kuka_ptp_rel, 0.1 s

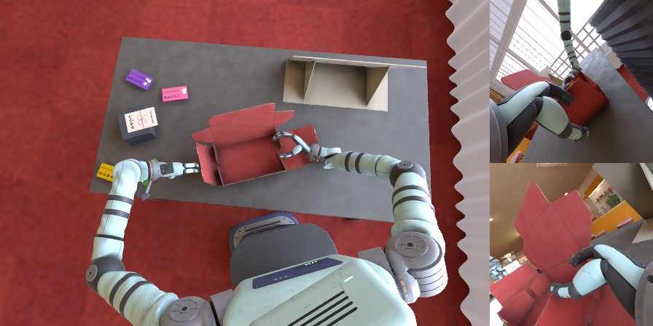R joints 39 42 -88 67 34 60 74, 438 -109 855, -4 100 -7, 99 5 13, 51, tips 22 12 104, 18 75 105, 7 76 105. L joints 31 54 -39 80 143 -80 -65, 427 224 904, -1 -35 -94, 3 94 -35, 53, tips 12 -6 105, 18 -72 105, 3 -72 105. Torso joints 334. Base. Camera 199 66 1886, 21 -4 -98, -27 -96 -2

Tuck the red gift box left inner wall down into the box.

R: GRIP(59.0)
L: PTP_REL {A1 0.49, A2 -1.40, A3 -0.09, A4 -0.87, A5 -0.31, A6 0.34, A7 -0.12}
L: GRIP(54.5)
